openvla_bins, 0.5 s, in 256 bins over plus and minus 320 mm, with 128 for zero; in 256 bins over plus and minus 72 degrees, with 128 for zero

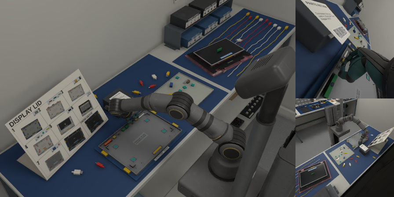R -74 113 1557, 0 73 68, 66 -51 54, 1, tips 15 28 91, 16 47 92, 5 37 53. Base. Camera 1169, 0 -73 -68

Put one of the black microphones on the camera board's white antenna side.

128 130 130 127 127 127 1 128 128 128 128 128 128 128 128 128 128 128 128
